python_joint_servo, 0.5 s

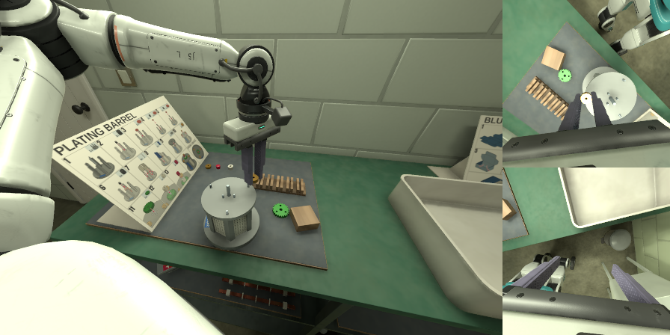R joints -12 130 27 103 -49 91 -153, 383 -348 289, 0 0 -100, 0 -100 0, 128. L joints 134 43 -126 105 -61 80 123, 437 223 190, 0 0 -100, -96 29 -1, 25. Torso joints 368. Head 32 38. Camera 143 46 489, 67 42 -62, 53 -85 0
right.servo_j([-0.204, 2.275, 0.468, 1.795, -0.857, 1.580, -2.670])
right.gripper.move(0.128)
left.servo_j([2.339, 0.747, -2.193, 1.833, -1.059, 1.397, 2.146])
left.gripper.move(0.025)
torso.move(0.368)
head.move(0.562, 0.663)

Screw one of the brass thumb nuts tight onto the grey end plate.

right.servo_j([-0.204, 2.277, 0.468, 1.794, -0.857, 1.582, -2.670])
left.servo_j([2.323, 0.796, -2.198, 1.842, -1.098, 1.413, 2.228])
left.gripper.move(0.017)
